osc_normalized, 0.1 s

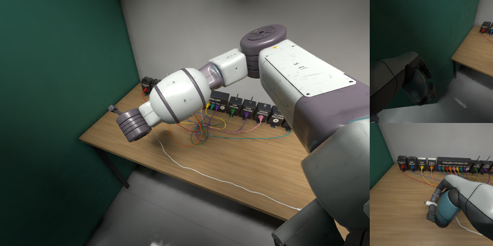R 677 -73 127, 39 26 -89, 45 -89 -6, 0, tips 25 44 133, 27 72 135, 9 56 78. L 538 419 440, -14 -17 -98, -97 -20 17, 6, tips 24 -40 133, 26 -77 135, 9 -54 93. Base. Head -27 47. Camera 179 -37 657, 61 -31 -73, -45 -89 0

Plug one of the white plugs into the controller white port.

[-0.014, -0.102, 0.100, 0.022, 0.000, -0.083, 1.00, 0.000, 0.008, 0.000, 0.000, 0.000, 0.000, 0.000, 0.000, 0.000, 0.000, 0.000, 0.000, 0.000, 0.000, 0.000, 0.90, 0.000, 0.000, 0.000, 0.000, 0.000, 0.000, 0.000, 0.000, 0.000, 0.000, 0.000, 0.000, 0.000, 0.000]
